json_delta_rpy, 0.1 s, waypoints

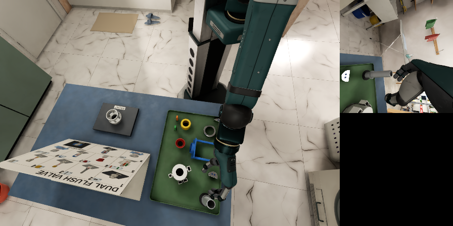R 593 -445 1035, 2 -54 -84, 99 -10 8, 48, tips 16 16 124, 21 78 125, 4 80 125. Base. Camera 562 -524 1582, -39 10 -91, 41 91 -7

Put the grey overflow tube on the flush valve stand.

{"arm": {"position": {"x": 45.6, "y": -12.4, "z": -10.5}, "rotation": {"roll": -7.0, "pitch": 3.7, "yaw": 7.5}, "grip": 0.56, "thumb": {"thumb_x": -0.4, "thumb_y": -3.8, "thumb_z": 0.2}, "index": {"index_x": 0.0, "index_y": 2.5, "index_z": 0.2}, "middle": {"middle_x": 0.0, "middle_y": 0.7, "middle_z": 0.3}}, "base": {"forward": 0.6, "left": 0.0, "turn_left": 0.1}}
